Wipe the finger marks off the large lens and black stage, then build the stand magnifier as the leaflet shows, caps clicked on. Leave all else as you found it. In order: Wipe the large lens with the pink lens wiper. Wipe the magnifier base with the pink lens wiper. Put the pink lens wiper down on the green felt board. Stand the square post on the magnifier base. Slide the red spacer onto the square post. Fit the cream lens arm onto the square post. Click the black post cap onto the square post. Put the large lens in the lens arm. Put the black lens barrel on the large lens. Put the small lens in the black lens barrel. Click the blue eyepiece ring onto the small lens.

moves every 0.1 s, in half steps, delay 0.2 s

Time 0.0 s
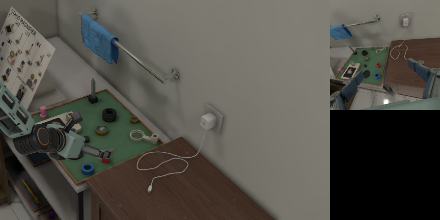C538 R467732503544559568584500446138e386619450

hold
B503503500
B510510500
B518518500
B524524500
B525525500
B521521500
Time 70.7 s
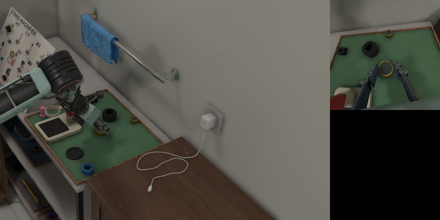C538 R465788590536583544577500436049e447668499

R500422500
R497408500
R494402500
R479402500500498500500e451434471
R460410497500496500500
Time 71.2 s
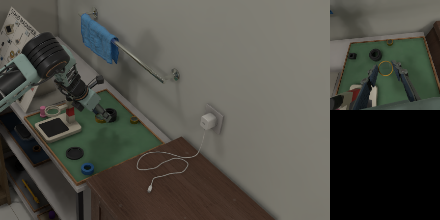C538 R464770590536582544577501437049e439654495

R438426496500494500500
R419448496500492500500
R407470496500492500500
R400486497500490500500
R398498496500490500500
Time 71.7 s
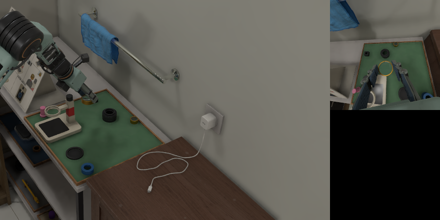C538 R449750589534582546580501440049e425638489

R401506496498490501500e474486510
R417524496498492501500e494502521
R436544497500494500500e511518531
R465546499e521524530
R486534499
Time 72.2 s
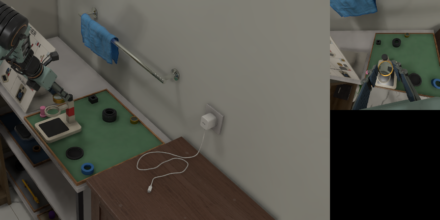C538 R424752588530582548585500447049e416633491

R497516500
R500506500
hold
hold
hold
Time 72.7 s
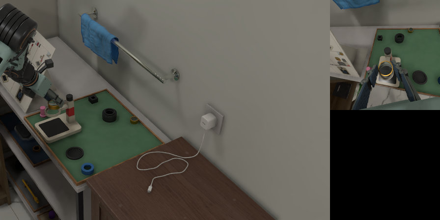C538 R421758588529582549585500448049e420638496

hold
hold
R495504497
R492510494502500499500
R489514494503500497500
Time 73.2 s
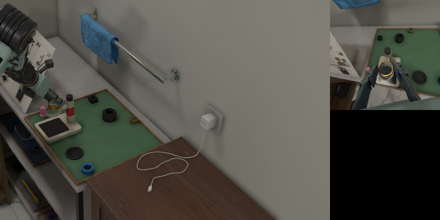C538 R421759588529582549585500448049e420638496

R489514494503500497500
R492510497
R496510498
R500510500
R500510500
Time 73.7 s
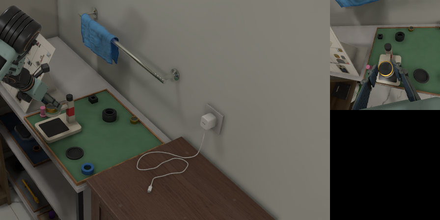C538 R418762586531581550585500448049e422640498

R500508500
R500508500
R500508500
R500508500
hold
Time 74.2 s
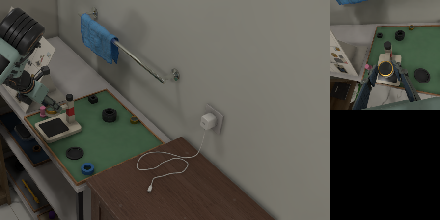C538 R419764586531581550585500448049e424642500

R500504500
hold
hold
R500502500
R500500500500500500511
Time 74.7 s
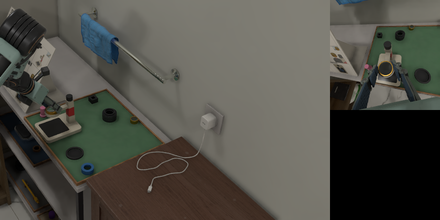C538 R418765586531581550585499448049e424643501

hold
hold
hold
R500496500
R500486500
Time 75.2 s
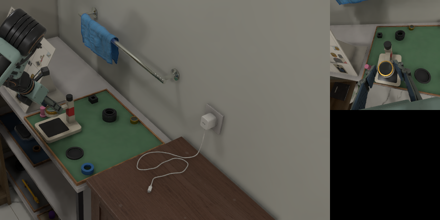C538 R418765586531581550585499448060e424643501

R503470500
R515450505
R532436515498500501504
R557450530498502501500
R582476543500504500504e520512496
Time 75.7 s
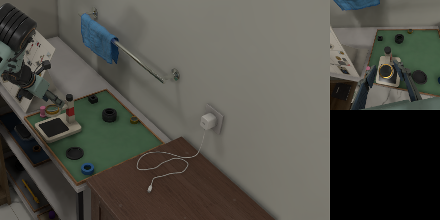C538 R421757587531581550585499448060e420637497

R594496548498506501500e542532509
R595500545498506501503e544536514
R594500548500504500500
R596506549502504499503
R590520546500504500500
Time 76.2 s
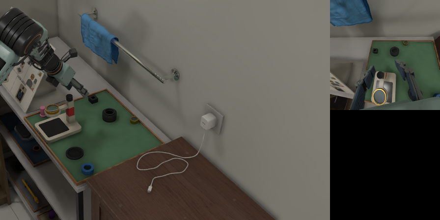C538 R443751599532582548583500444070e423640496

R585532543500504500500
R575554538502504499500
R560574530502504499500
R537586521e530566535
R520586511
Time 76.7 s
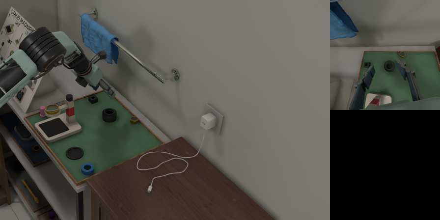C538 R466761610533582546581500441073e436655503

R507568505
R500542503
R497518500
hold
hold
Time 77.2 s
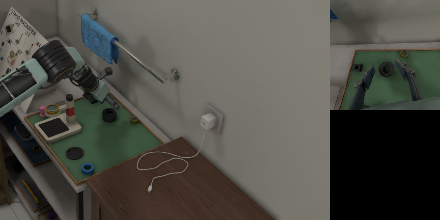C538 R470778612534582546581500441073e441668510

hold
hold
R500510500
R500522500
R500538500
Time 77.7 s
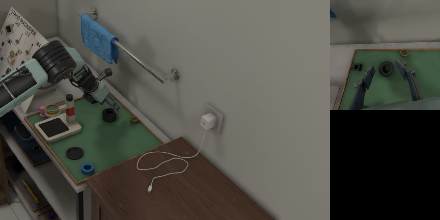C538 R470778612534582547581500441073e441668510

R500548500
R500544500
R498528501
R500512500
R499506498
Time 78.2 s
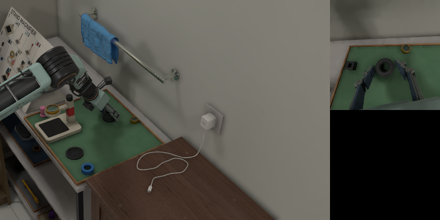C538 R470788612534582546581500441073e442674513

hold
R500500500500500500477
hold
hold
hold
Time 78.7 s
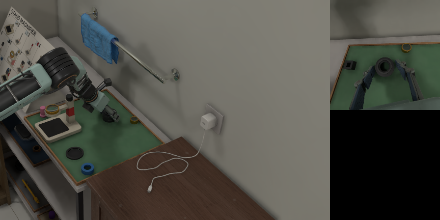C538 R470789612534582547581500441070e442675513

hold
hold
hold
R500500500500500500490
hold
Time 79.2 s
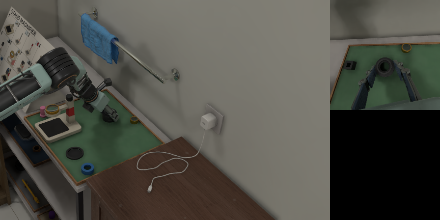C538 R470789612534582547581500441058e442675513

hold
hold
hold
R500486500
R500468500
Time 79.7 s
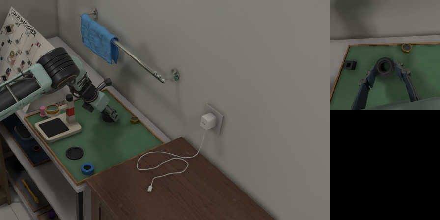C538 R470789612534582547581500441057e442675513

R500440500
R500418500
R497404497
R492398494
R478398490e483444459
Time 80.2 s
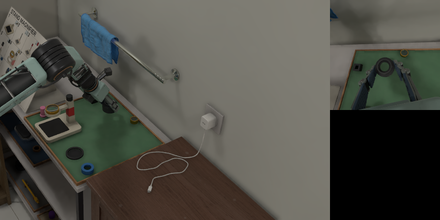C538 R470775612534582547581500441057e440667510

R463408482500498500500e479444457
R445422474500496500500e466438461
R429436467
R415458460498496501500
R408478458498494501500
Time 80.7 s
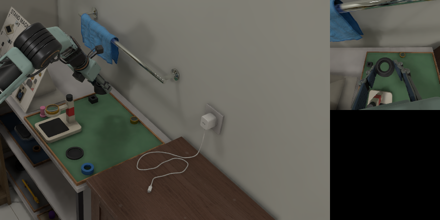C538 R460750607533581548582500442057e433650500

R405492455
R404498454500496500500
R402502455500494500500e452462484
R407510457498494501500
R426534464
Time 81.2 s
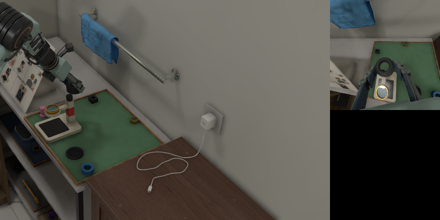C538 R435746595532581549584500446057e418635493

R444556475498498501500
R470554487
R488538495
R499520498
R500506500500498500500
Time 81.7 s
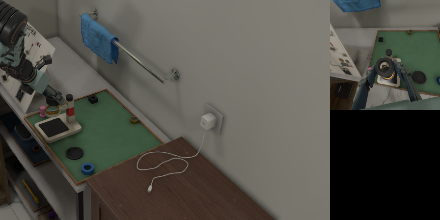C538 R420756588530582549585500448057e415634496

R500500500
hold
hold
hold
hold
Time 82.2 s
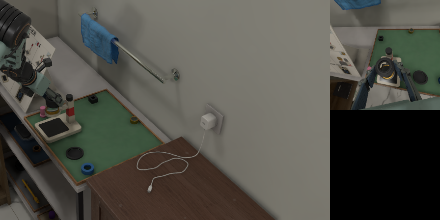C538 R420758588530582549586500448057e416636497

R499504496502500499500
R495510491503500497500
R492512488503500497500
R494512490503500497500
R496512493
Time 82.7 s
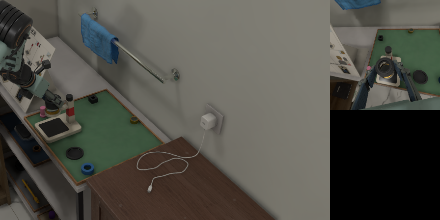C538 R419759587531581551586500448057e417636497

R499510498
R500512500
R500514500
R500512500
R498510501
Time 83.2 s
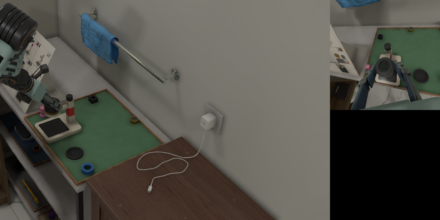C538 R418762586531580551586499448057e420638499

R500510500
R500510500
hold
hold
R500502500
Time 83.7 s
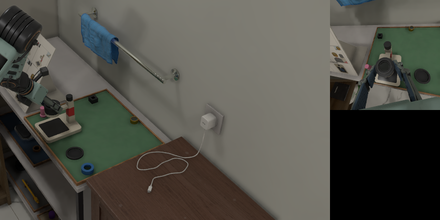C538 R418764586532579552586499448057e422641501

R500500500498500501511
hold
hold
hold
R500498500
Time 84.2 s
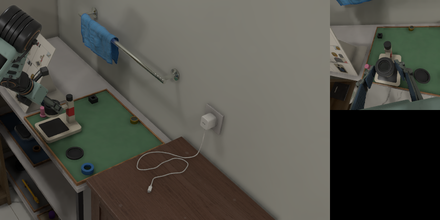C538 R418764586532580551586499448069e421641501

R500486500
R500474500
R500460500
R504452502500502500500
R529452509500506500500e472472471
